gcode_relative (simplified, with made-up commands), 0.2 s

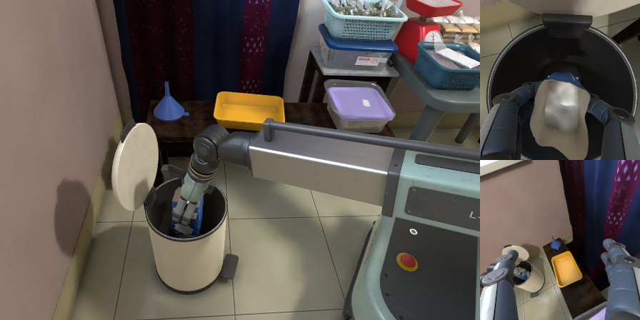R 600 -284 748, 86 25 -44, 17 -96 -21, 126, tips 0 -75 146, 12 74 147, -12 74 147. L 725 205 264, 26 8 -96, 30 -95 0, 42, tips 0 33 145, 12 -26 146, -12 -26 147. Camera 389 614 934, 32 -66 -68, -87 -49 7

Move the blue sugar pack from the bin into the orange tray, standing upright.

T2 G91 G1 X1.0 Y-0.5 Z48.1 A0.0 B0.0 C0.0 S26.5
